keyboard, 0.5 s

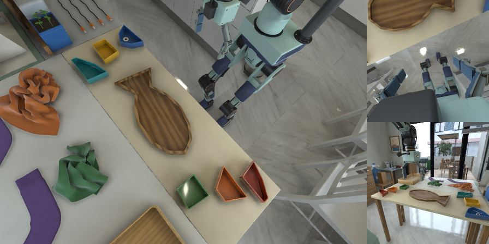R 150 500 537, 0 100 0, -54 0 84, 138. Base. Camera 1576, 10 92 38, 99 -10 0

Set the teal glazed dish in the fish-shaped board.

B 108 3 3.6
